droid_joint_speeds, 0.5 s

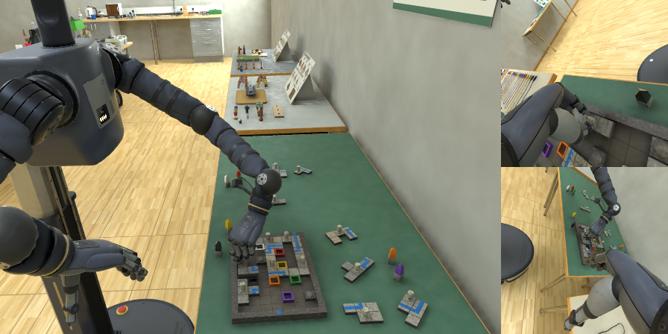R joints -40 45 62 120 100 -100 -61, 250 -452 272, 1 0 -100, 50 86 0, 96, tips 15 -12 123, 21 106 124, 4 106 125, -13 107 122, -28 104 102. L joints 58 -4 -85 46 102 -67 -90, 465 -121 54, 1 -3 -100, 62 78 -2, 2, tips 15 -34 124, 17 -58 126, 7 -45 63, -10 -42 56, -22 -42 51. Torso joints 778. Base. Camera 522 -896 732, -3 89 -46, 100 2 -3

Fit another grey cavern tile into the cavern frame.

[0.00, 0.00, 0.00, 0.00, 0.00, 0.00, 0.00, 0.00, 0.000, 0.000, 0.000, 0.000, 0.000, 0.000, 0.000, 0.000, 0.000, 0.000, 0.000, 0.000, 0.000, 0.000, 0.000, -0.04, -0.05, 0.00, -0.09, -0.01, 0.02, -0.06, 1.00, 0.000, 0.000, 0.000, 0.000, 0.000, 0.000, 0.000, 0.000, 0.000, 0.000, 0.000, 0.000, 0.000, 0.000, 0.000, 0.000, 0.000, 0.000, 0.000]
